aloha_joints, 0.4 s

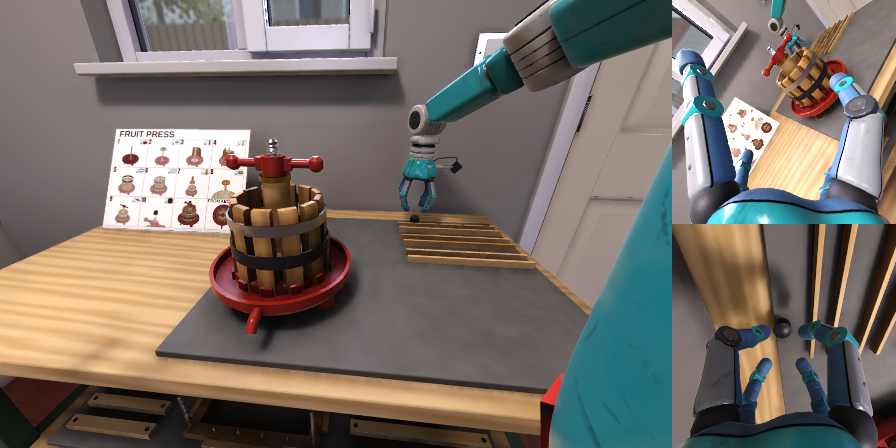R joints 62 75 -94 42 121 -66 -106, 442 -686 64, 1 1 -100, 19 98 1, 45, tips 0 -29 123, 30 0 123, 0 29 123, -30 0 123. L joints 39 38 -42 103 -68 35 -152, 457 12 216, 13 -98 -13, -99 -12 -8, 120, tips 0 67 123, 93 0 112, 0 -66 123, -93 0 112. Torso joints 431. Base. Head -46 24. Camera 141 -67 298, 63 -66 -41, -72 -70 0
[0.674, 0.666, -0.727, 1.793, -1.179, 0.607, -2.659, 0.95, 0.000, 0.067, 0.123, 0.093, 0.000, 0.112, 0.000, -0.066, 0.123, -0.093, 0.000, 0.112, 1.087, 1.316, -1.642, 0.733, 2.114, -1.148, -1.858, 0.36, 0.000, -0.029, 0.123, 0.030, 0.000, 0.123, 0.000, 0.029, 0.123, -0.030, 0.000, 0.123, 0.431, 0.000, 0.000, 0.000, -0.802, 0.419]

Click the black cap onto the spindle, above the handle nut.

[0.674, 0.665, -0.727, 1.791, -1.178, 0.608, -2.660, 0.95, 0.000, 0.066, 0.123, 0.095, 0.000, 0.109, 0.000, -0.066, 0.123, -0.095, 0.000, 0.109, 1.072, 1.297, -1.633, 0.688, 2.121, -1.149, -1.894, 0.36, 0.000, -0.029, 0.123, 0.030, 0.000, 0.123, 0.000, 0.030, 0.123, -0.030, 0.000, 0.123, 0.431, 0.000, 0.000, 0.000, -0.801, 0.419]
